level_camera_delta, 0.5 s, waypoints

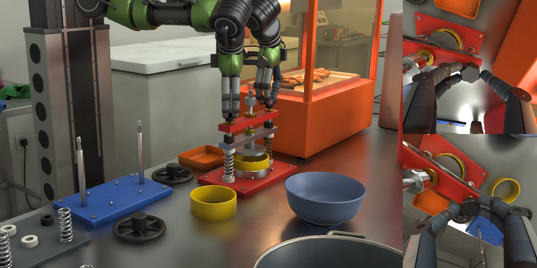R 67 287 1149, 1 100 0, -3 0 -100, 30, tips 0 -25 145, 12 22 146, -12 23 146. L 178 288 1276, 0 100 -1, 53 1 85, 30, tips 0 27 145, 12 -21 146, -12 -21 146. Base. Camera 488, 0 29 96, 100 0 0

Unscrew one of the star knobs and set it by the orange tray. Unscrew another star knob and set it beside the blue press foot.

R498499500500635501507t500497500i500505500m500504500 L499500501500635500506t500501500i500494500m500494500 B500500500
